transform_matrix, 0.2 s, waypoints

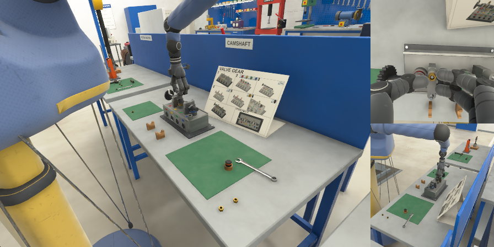R 671 -100 150, 0 0 -100, -51 -86 0, 11, tips 0 -17 159, 15 17 160, -15 16 160. Camera -250 -681 539, 75 46 -47, 48 -87 -10
matrix: 0.861 -0.508 0.005 0.671 -0.508 -0.861 -0.002 -0.100 0.005 -0.001 -1.000 0.150; gripper: 0.011; thumb: 0.000 -0.017 0.159; index: 0.015 0.017 0.160; middle: -0.015 0.016 0.160

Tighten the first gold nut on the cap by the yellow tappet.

matrix: 0.994 -0.105 0.004 0.670 -0.105 -0.994 0.002 -0.104 0.004 -0.002 -1.000 0.149; thumb: 0.000 -0.018 0.158; index: 0.015 0.017 0.161
